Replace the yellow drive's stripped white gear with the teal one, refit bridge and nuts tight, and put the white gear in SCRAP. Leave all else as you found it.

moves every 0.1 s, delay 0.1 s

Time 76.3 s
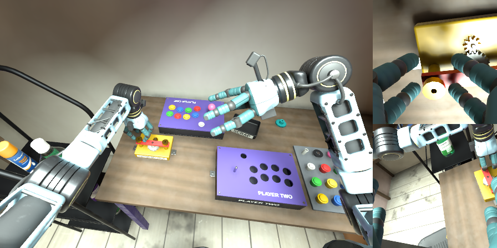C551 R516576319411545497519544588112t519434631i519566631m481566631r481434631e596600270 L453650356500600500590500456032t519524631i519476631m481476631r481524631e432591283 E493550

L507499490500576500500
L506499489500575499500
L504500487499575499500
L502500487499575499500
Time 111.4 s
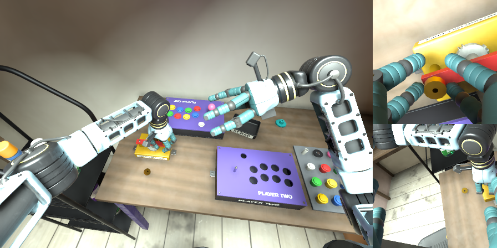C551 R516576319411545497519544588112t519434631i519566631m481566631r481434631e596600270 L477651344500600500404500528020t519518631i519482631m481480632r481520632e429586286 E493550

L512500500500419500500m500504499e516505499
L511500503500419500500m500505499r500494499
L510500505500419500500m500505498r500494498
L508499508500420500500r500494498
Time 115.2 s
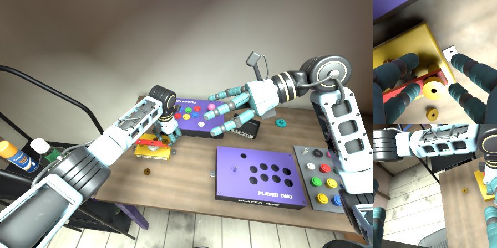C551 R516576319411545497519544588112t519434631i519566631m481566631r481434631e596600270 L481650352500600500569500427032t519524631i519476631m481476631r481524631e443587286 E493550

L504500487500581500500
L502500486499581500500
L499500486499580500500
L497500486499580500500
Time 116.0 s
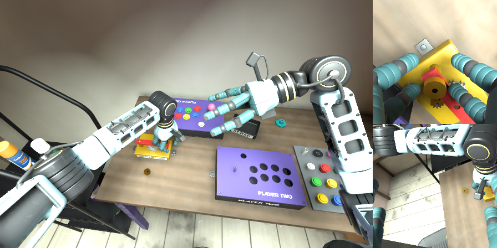C551 R516576319411545497519544588112t519434631i519566631m481566631r481434631e596600270 L481651345500600500417500444032t519524631i519476631m481476631r481524631e433588285 E493550

L487500496499581500500
L487500498499581500500
L487499501499581500500
L488499503500580500500
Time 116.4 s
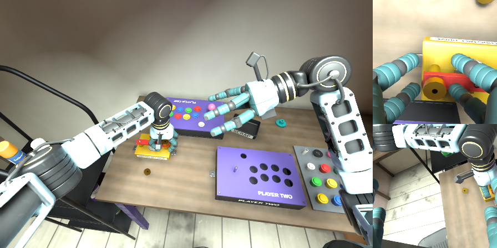C551 R516576319411545497519544588112t519434631i519566631m481566631r481434631e596600270 L477651345500600500404500527032t519524631i519476631m481476631r481524631e428585286 E493550

L489499505500580500500
L490499508500580500500
L493499510500581500500e504487507
L495499511500581500500e508487508
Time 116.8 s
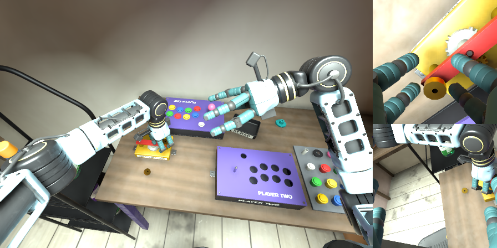C551 R516576319411545497519544588112t519434631i519566631m481566631r481434631e596600270 L474651347500600500458500591032t519524631i519476631m481476631r481524631e428582287 E493550

L498499511500581500500e511488508
L500499510500576500500t500495500i500505500m500505500r500496500e513490506
L501499507500555500500
L500498503501527500500t500495500i500505500r500496500
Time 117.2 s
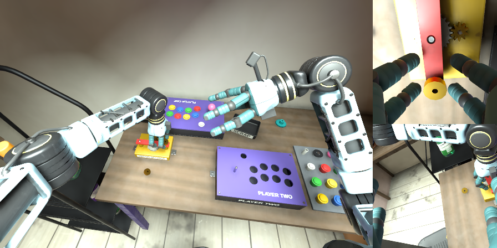C551 R516577319411545497519544588112t519434631i519566631m481566631r481434631e596600270 L474651350500600500536501593025t519521631i519479631m481479631r481521631e431579289 E493550

L499499497501489500500t500497500i500504500m500504500r500496500
L498499492501457500500t500493498i500512496m500512497r500489497
L498500488500435500500t500484493i500525489m500525489r500476490
L499499487500425500500t500481490i500529483m500531483r500470484
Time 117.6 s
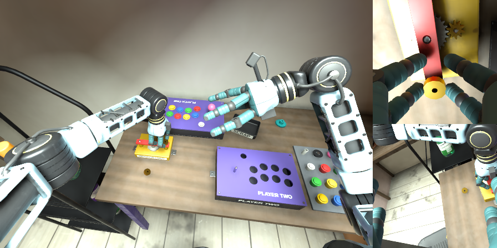C551 R516577319411545497519544588112t519434631i519566631m481566631r481434631e596600270 L474651349500600500510500599004t519511629i519492628m481482631r481518631e429580288 E493550

L502499487500422500500t500506502i500491503m500501500r500499500
L504499487500421500500r500499501e496508496
L507499489500420500500
L509499490500420499500
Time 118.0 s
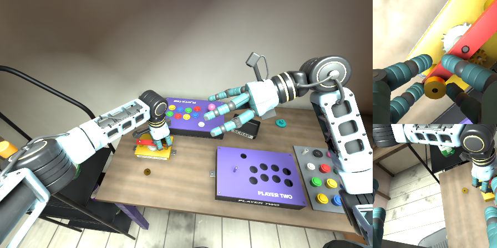C551 R516576319411545497519544588112t519434631i519566631m481566631r481434631e596600270 L475650346500600500432500574015t519516630i519485630m481481631r481520632e427583287 E493550

L510499493500420500500t500501501r500496500
L511500495500420500500m500503500
L512500498500420500500r500495499
L512500500500420500500m500504499
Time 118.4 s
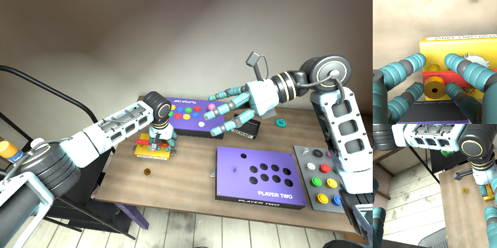C551 R516576319411545497519544588112t519434631i519566631m481566631r481434631e596600270 L478650344500600500400500497018t519517631i519483631m481480632r481519632e430586286 E493550

L511500503500420500500r500495498e518504500
L510500505500419500500m500505499
L508500508501419500500r500494498
L506499509501420500500
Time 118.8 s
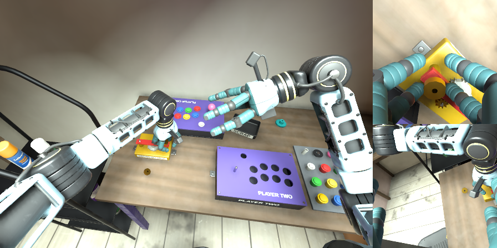C551 R516576319411545497519544588112t519434631i519566631m481566631r481434631e596600270 L482650346500600499438499422018t519517631i519483631m481481632r481519632e435588285 E493550

L504499510501420500500r500494498
L501499511501420500500m500506498
L498500511501420500500r500493498
L496500511501420500500m500507498
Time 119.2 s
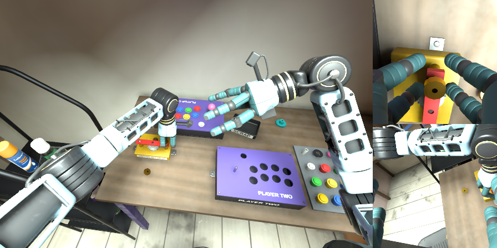C551 R516576319411545497519544588112t519434631i519566631m481566631r481434631e596600270 L483650350500600500519500402018t519517631i519483631m481481632r481519632e441588285 E493550

L493499509501420500500r500493497e510495502
L491499508500420500500m500507498r500492497e507495501
L489499506501420500500
L488499503501420500500
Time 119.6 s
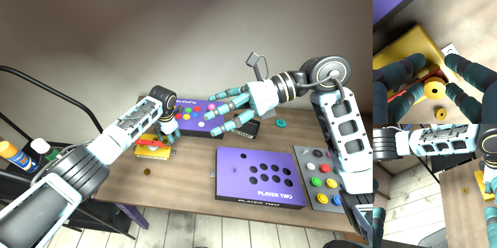C551 R516577319411545497519544588112t519434631i519566631m481566631r481434631e596600270 L480650353500600500587500450018t519517631i519483631m481481632r481519631e444587286 E493550

L487499500501420500500m500508497r500492497
L487499498500420500500
L487499495500420500500m500509497r500491497
L488499494500424500500t500506500i500494501m500503498r500498498e496510494
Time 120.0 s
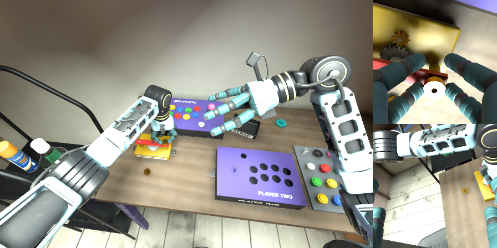C551 R516576319411545497519544588112t519434631i519566631m481566631r481434631e596600270 L477650353500600500594500533018t519517631i519483631m481481631r481518631e443590284 E493550

L491499494500443501500t500507500i500493501m500501498r500500498
L495499495500465501500i500494500m500500498r500500498
Lm500500498r500501499
Lm500499499
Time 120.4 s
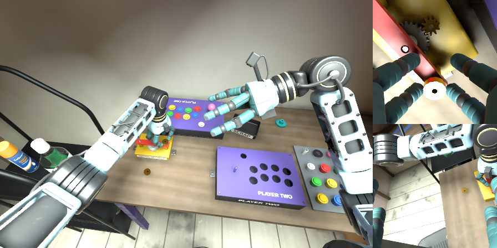C551 R516576319411545497519544588112t519434631i519566631m481566631r481434631e596600270 L475650352500600500567500574031t519524631i519476631m481479630r481521630e442593282 E493550

L499499499500498500500m500499499r500501500
Lm500498500r500502500
Lm500498501r500503501
Lm500498502
Lr500502501
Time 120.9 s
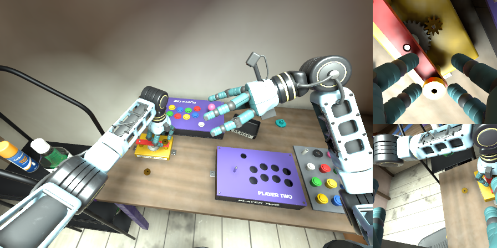C551 R516577319411545497519544588112t519434631i519566631m481566631r481434631e596600270 L475650352500600500566500575032t519524631i519476631m481476631r481524631e442592282 E493550

L499499498500501500500m500499501
L500499499500506500500
L502500501500526500500
L506500503500549499500
L509500503500566499500
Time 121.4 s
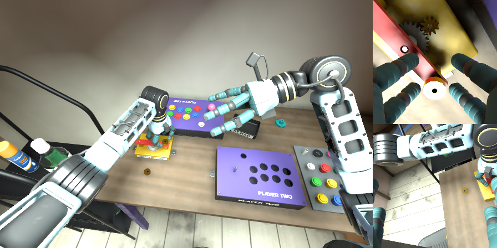C551 R516576319411545497519544588112t519434631i519566631m481566631r481434631e596600270 L475651352499600500580501560032t519524631i519476631m481476631r481524631e443591283 E493550

L511499503500575499500
L511499500500578500500
L511499498501580500500
L510499495500580500500e499493504
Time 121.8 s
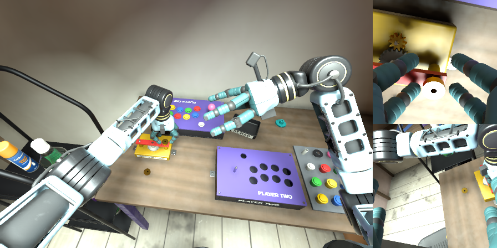C551 R516577319411545497519544588112t519434631i519566631m481566631r481434631e596600270 L479651353499600500598501482032t519524631i519476631m481476631r481524631e444588285 E493550

L509499493500580499500e496495503
L508499491500580499500e493497502
L506499489500580499500e491499501
L504499487500580500500e489501500
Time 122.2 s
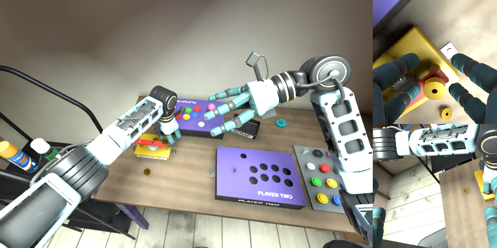C551 R516576319411545497519544588112t519434631i519566631m481566631r481434631e596600270 L482650351500600500550500414032t519524631i519476631m481476631r481524631e442587286 E493550

L502499486500580500500e487501500
L499500485499580500500e485500500
L496500486499580500500
L493500487499580500500
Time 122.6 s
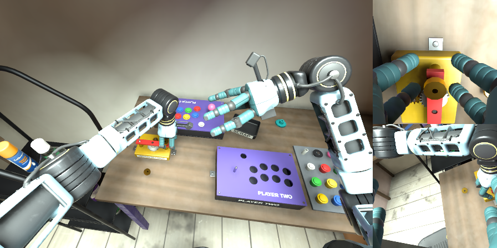C551 R516577319411545497519544588112t519434631i519566631m481566631r481434631e596600270 L483650347500600501467500406032t519524631i519476631m481476631r481524631e437588285 E493550

L491499489499580500500
L489499491499580500500
L488499493499580500500
L487499495500580500500
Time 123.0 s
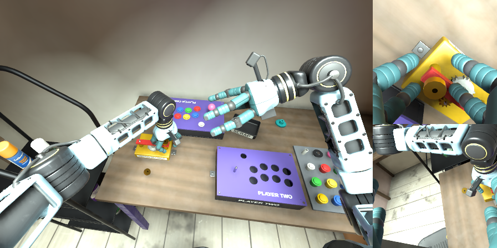C551 R516576319411545497519544588112t519434631i519566631m481566631r481434631e596600270 L480650345500600500407500464032t519524631i519476631m481476631r481524631e431587285 E493550

L487500497500580500500
L487499501500581500500e489488504
L488499504500581500500e493487506
L489499506499580500500
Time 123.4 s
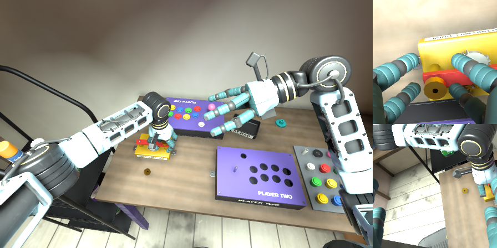C551 R516577319411545497519544588112t519434631i519566631m481566631r481434631e596600270 L476650345500600500412500547032t519524631i519476631m481476631r481524631e427584286 E493550

L490499508500580500500
L493499509500580500500
L495499511500580500500
L498500511500580500500
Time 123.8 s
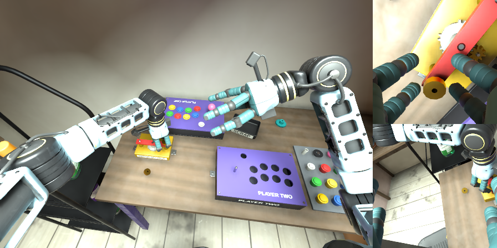C551 R516576319411545497519544588112t519434631i519566631m481566631r481434631e596600270 L474650348500600500478500598032t519524631i519476631m481476631r481524631e428581288 E493550

L500499511500576500500t500495500i500505500m500505500r500496500
L501499507501556500500
L500499503501528500500t500495500i500505500m500505500r500496500
L499499497501491500500t500497500i500504500m500504500r500496500
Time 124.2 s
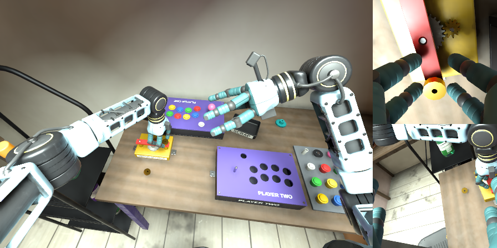C551 R516576319411545497519544588112t519434631i519566631m481566631r481434631e596600270 L474650351500600500543500590023t519520631i519480631m481480631r481521631e431579289 E493550

L498499492500460500500t500493498i500511497m500512496r500489497e493501498
L498499489500440500500t500485493i500522490m500524489r500477490
L499499488500430500500t500501500i500499500m500502499r500498500
L501499487500427500500i500492503m500501500
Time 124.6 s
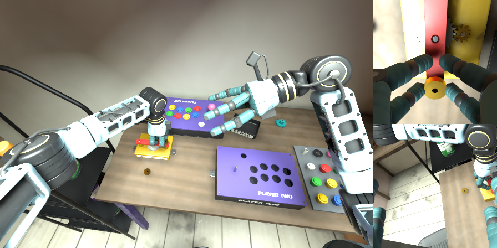C551 R516576319411545497519544588112t519434631i519566631m481566631r481434631e596600270 L474650348500600500494500600000t519510628i519494626m481482631r481518631e428580288 E493550

L503499488500426500500
L505499489500426500500t500503501m500502500r500497500
L507500490500425500500m500503500
L509500492500425500500r500496500
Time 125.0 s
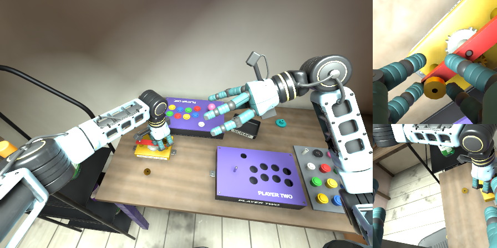C551 R516576319411545497519544588112t519434631i519566631m481566631r481434631e596600270 L475650345500600500424500565018t519517631i519483631m481480632r481519632e427583287 E493550

L510500494500425500500m500504499r500496499e509507498
L511500496500426500500r500495499e511505499
L511500499500426500500m500505499
L511500501500426500500r500494499
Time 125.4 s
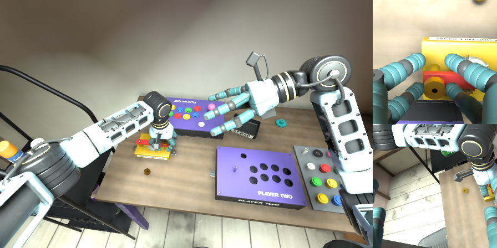C551 R516576319411545497519544588112t519434631i519566631m481566631r481434631e596600270 L479650344500600500400500491019t519517631i519483631m481481632r481519632e430586286 E493550

L510500503500425500500
L509500505500425500500r500494498
L507500507501425500500m500506498
L505500508501425500500r500493497
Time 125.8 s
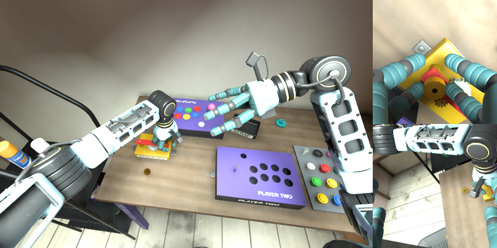C551 R516576319411545497519544588112t519434631i519566631m481566631r481434631e596600270 L482650346500600499437499422019t519517631i519483631m481481632r481519632e435588286 E493550

L504499509501426500500m500507498
L501499510501426500500
L499499510501426500500r500493498e515496502
L496500510501426500500m500508498
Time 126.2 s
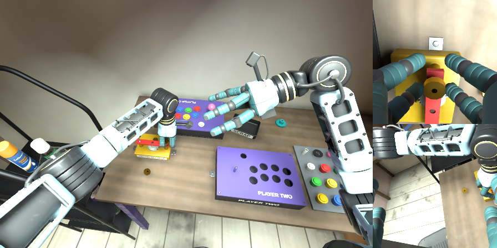C551 R516576319411545497519544588112t519434631i519566631m481566631r481434631e596600270 L483650349500600500512500401019t519517631i519483631m481481632r481519631e441588285 E493550

L494499509501425500500r500492498
L492499508501425500500
L490499506500426500500m500508497
L490499504500432500500m500509497
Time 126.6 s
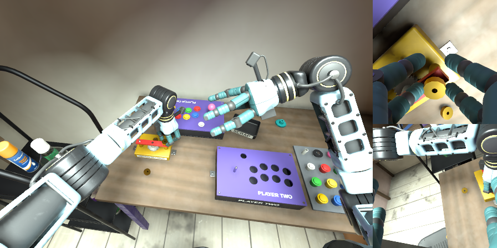C551 R516576319411545497519544588112t519434631i519566631m481566631r481434631e596600270 L481650352500600500580500440019t519518631i519483631m481481632r481519631e444587286 E493550

L490499502501437500500r500491497
L490499500501441500500
L490498499501444500500m500509497e495504498
L491498498500447500500
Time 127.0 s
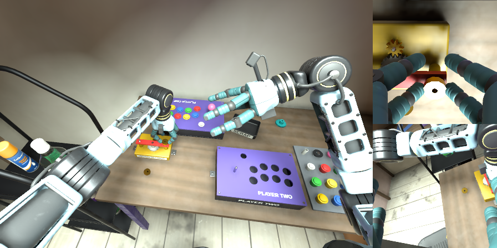C551 R516576319411545497519544588112t519434631i519566631m481566631r481434631e596600270 L478650353500600500600500502019t519518631i519483631m481481631r481519631e443589285 E493550

L491498497500450500500r500490497
L493497496500455500500m500510497
L493496496500460500500
L494496495500467500500m500510496
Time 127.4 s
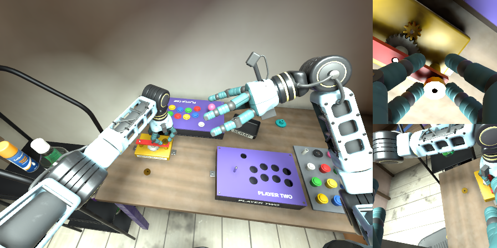C551 R516576319411545497519544588112t519434631i519566631m481566631r481434631e596600270 L476650353500600500586500550019t519518631i519483631m481481631r481519631e442591284 E493550

L495494496500474500500r500489496
L497494497500482501500m500511496
L498493498500489501500
L499495498r500489496
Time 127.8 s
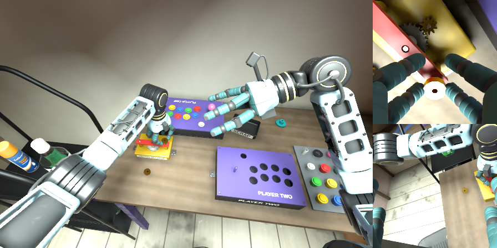C551 R516576319411545497519544588112t519434631i519566631m481566631r481434631e596600270 L475648352500600500572500569019t519518631i519483631m481482631r481518631e441592283 E493550

L499496498500498500500
L499498498r500488496
Lm500512496
hold
hold
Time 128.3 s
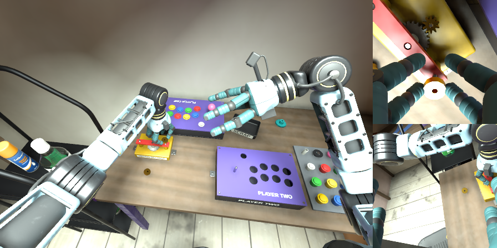C551 R516576319411545497519544588112t519434631i519566631m481566631r481434631e596600270 L475647352500600500571500571019t519518631i519483631m481482631r481518631e441592283 E493550

L501496494500512500500
L502493489500525500500r500487496
L504493480500542500500
L505494473500554499500m500513496e478510492
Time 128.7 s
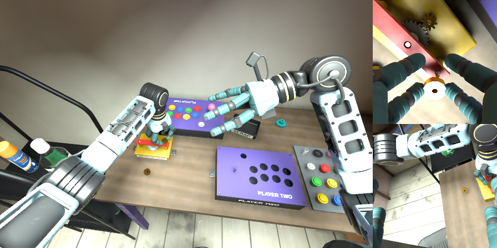C551 R516576319411545497519544588112t519434631i519566631m481566631r481434631e596600270 L475646350500600500584500555019t519518631i519483631m481482631r481518631e439593282 E493550

L506497466500563500500e474510490
L508499461499568500500
L508502458499571500500r500487495
L509507456499573500500r500486495
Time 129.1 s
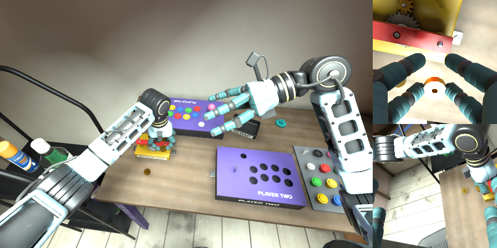C551 R516577319411545497519544588112t519434631i519566631m481566631r481434631e596600270 L478645339499600501599501488019t519518631i519483631m481482631r481518631e431597278 E493550

L508513457499574500500m500514496
L507521460499574500500e478504491
L506528466498573500500e482501494
L504534473498571500500m500514495e486499497
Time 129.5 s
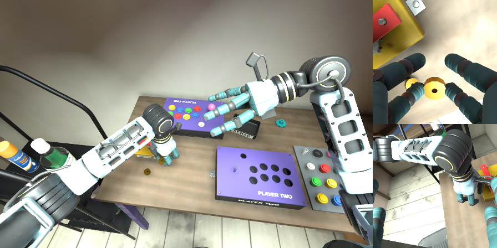C551 R516576319411545497519544588112t519434631i519566631m481566631r481434631e596600270 L480651327499600501561501421019t519518631i519483631m481482632r481518631e424599275 E493550

L503536480499568500500
L501536485499563499500m500515495
L500532490499548499500r500485494
L499526493499531499500m500515494
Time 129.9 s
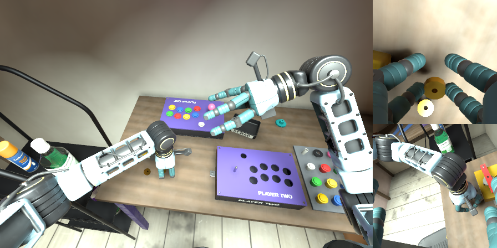C551 R516576319411545497519544588112t519434631i519566631m481566631r481434631e596600270 L481662322500600500497500400019t519518631i519483631m481482632r481518631e422599274 E493550

L499518496
L500512498
L500507498
Lt500506500i500493500m500509495r500491495
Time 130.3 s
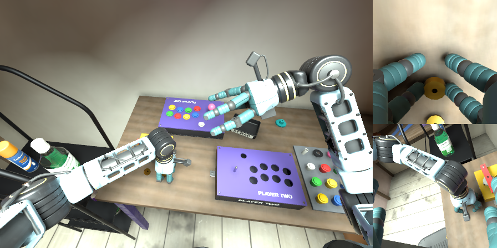C551 R516576319411545497519544588112t519434631i519566631m481566631r481434631e596600271 L481667321500600499484499401019t519518631i519483631m481482632r481518631e422599274 E493550

L499501499501501500500t500507500m500507495r500493496
L499500499501502500500m500506496r500494496
Lm500505497r500495497
Lm500504498r500496498
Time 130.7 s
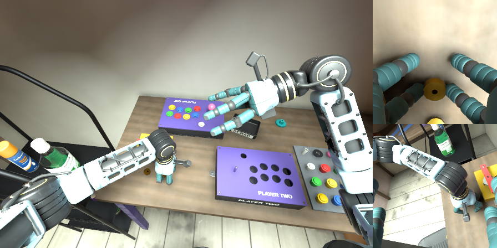C551 R516576319411545497519544588112t519434631i519566631m481566631r481434631e596600270 L481667321500600500482500402032t519524631i519476631m481481629r481519629e422600274 E493550

Lr500497499
Lm500503499r500498499
Lm500502499
Lm500501500r500499500
L499498499t500502500i500498500m500498500r500502500
L499492499m500497501r500503501
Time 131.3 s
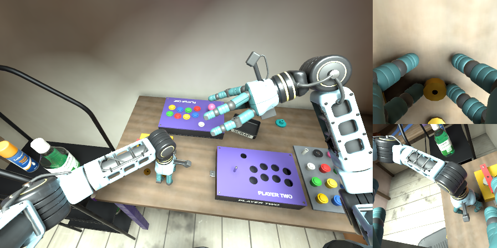C551 R516576319411545497519544588112t519434631i519566631m481566631r481434631e596600271 L481667321500600500482500402033t519525631i519476631m481480629r481520629e422599274 E493550

L499484499m500496501r500504501
L500473499m500495501r500504501
L499464500m500496501r500504501
L496455505500499500500
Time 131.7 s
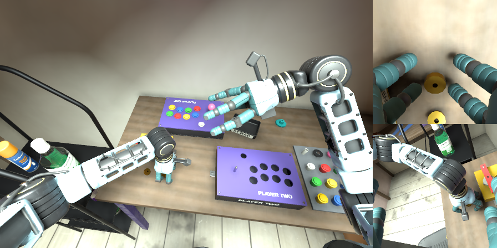C551 R516576319411545497519544588112t519434631i519566631m481566631r481434631e596600271 L481662321500600500482500402036t519526631i519474631m481476630r481524630e420598275 E493550

L491451513
L483457528499498500500
L475468543499498500500e500476518
L469481551
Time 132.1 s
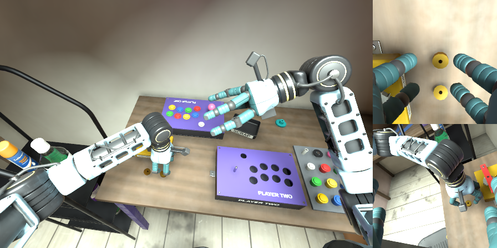C551 R516576319411545497519544588112t519434631i519566631m481566631r481434631e596600271 L478648326500600500483500401036t519526631i519474631m481475631r481526631e419593279 E493550

L468491554500498500500
L470497549501498500500
L474501543501497501500
L480505532
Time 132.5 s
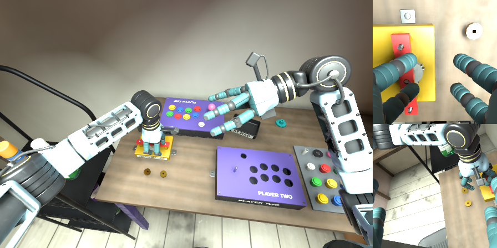C551 R516577319411545497519544588112t519434631i519566631m481566631r481434631e596600270 L469645343500600499486499401036t519526631i519474631m481475631r481526631e422587283 E493550

L485509522
L491509512501499500500
hold
hold
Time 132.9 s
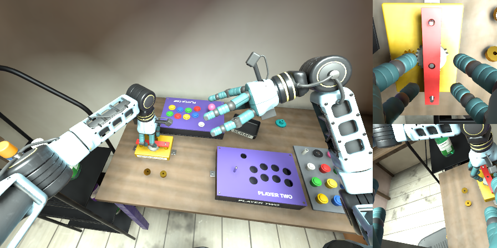C551 R516576319411545497519544588112t519434631i519566631m481566631r481434631e596600270 L465648350500600499487499401036t519526631i519474631m481475631r481526631e425585285 E493550

hold
hold
L499504499
L500508499
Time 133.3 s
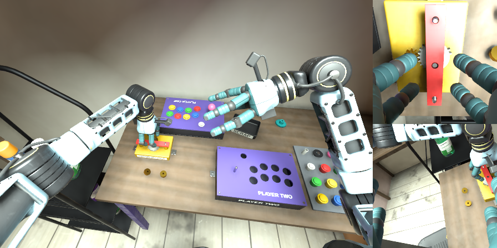C551 R516576319411545497519544588112t519434631i519566631m481566631r481434631e596600270 L465648351500600500488500401036t519526631i519474631m481475631r481526631e425586285 E493550

L500512498
L500514498
L499514498
L499513499t500496500i500505500m500504500r500495500
